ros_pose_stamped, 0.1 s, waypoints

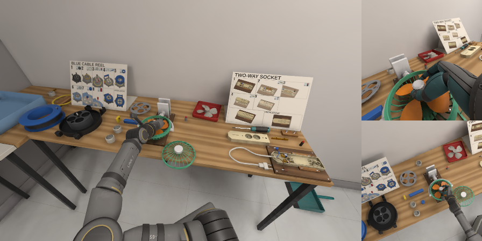R 578 -26 109, 82 -4 -57, -5 -100 0, 17, tips 13 18 104, 12 58 106, 6 37 62. Base. Camera 15 120 601, 68 -35 -64, -46 -89 0
pose: {position: {x: 0.5779, y: -0.0264, z: 0.1093}, orientation: {x: 0.886, y: -0.023, z: 0.463, w: 0.011}}
gripper: {position: 0.0168}
thumb: {thumb_x: 0.0133, thumb_y: 0.0177, thumb_z: 0.1041}
index: {index_x: 0.0123, index_y: 0.0575, index_z: 0.1058}
middle: {middle_x: 0.0057, middle_y: 0.0368, middle_z: 0.0619}
base: {forward: 0.0000, left: 0.0000, turn_left: 0.000}

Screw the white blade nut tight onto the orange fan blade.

pose: {position: {x: 0.5785, y: -0.0258, z: 0.1091}, orientation: {x: 0.885, y: -0.024, z: 0.464, w: 0.012}}
gripper: {position: 0.0000}
thumb: {thumb_x: 0.0212, thumb_y: 0.0705, thumb_z: 0.0679}
index: {index_x: 0.0243, index_y: 0.0092, index_z: 0.0645}
middle: {middle_x: 0.0057, middle_y: 0.0368, middle_z: 0.0589}
